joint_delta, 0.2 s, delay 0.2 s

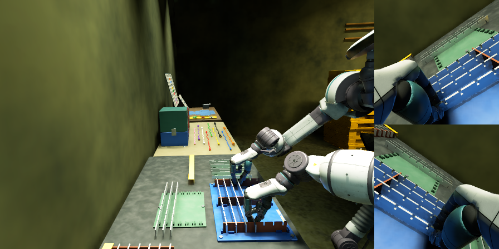R joints 59 29 -52 120 10 -91 57, 670 -29 40, 13 0 -99, 99 0 13, 0, tips 22 48 153, 25 70 154, 8 55 79. L joints 79 69 -75 122 30 -59 67, 670 294 40, 13 0 -99, -99 1 -13, 0, tips 21 -48 153, 24 -70 155, 9 -56 79. Torso joints 479. Base. Camera 869 1078 558, 3 -98 -20, -100 -3 -4

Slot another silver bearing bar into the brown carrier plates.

R523498504504520482498500t500498500i500502500m500500500 L521503506504528488484500t500503500i500497500m500501501 B500500500
